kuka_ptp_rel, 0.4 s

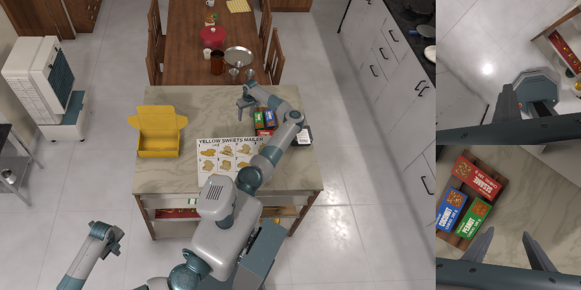R joints 98 98 -103 81 -90 84 15, 357 -797 118, 0 1 -100, 53 85 1, 68. L joints 95 58 -91 135 93 -90 77, 436 261 186, 0 0 -100, 0 -100 0, 0. Torso joints 747. Base. Camera -131 411 1637, 28 -50 -82, -85 -52 3

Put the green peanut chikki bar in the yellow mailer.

R: PTP_REL {A1 -2.58, A2 -0.86, A3 -2.77, A4 -15.95, A5 4.87, A6 -4.21, A7 -0.38}
L: PTP_REL {A1 -0.01, A2 0.02, A3 0.00, A4 -0.04, A5 0.00, A6 0.01, A7 -0.06}
